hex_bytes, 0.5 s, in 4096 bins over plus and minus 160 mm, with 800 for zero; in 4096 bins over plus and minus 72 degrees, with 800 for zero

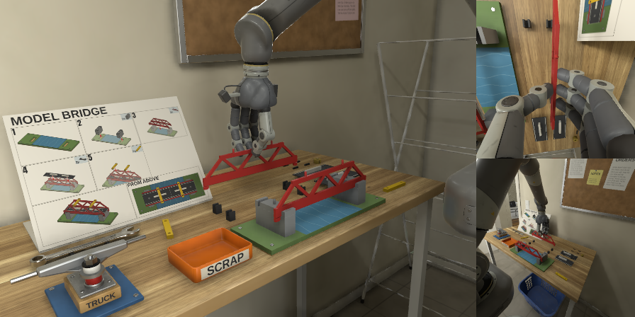R 28 226 928, -7 99 9, -56 -11 82, 0, tips 0 -14 175, 30 9 178, 0 9 178, -30 10 178. Camera 370, -1 27 96, 100 4 0

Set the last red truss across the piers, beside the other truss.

7CD7FF6948097ADB00FFF800800800800800800800800800800800800
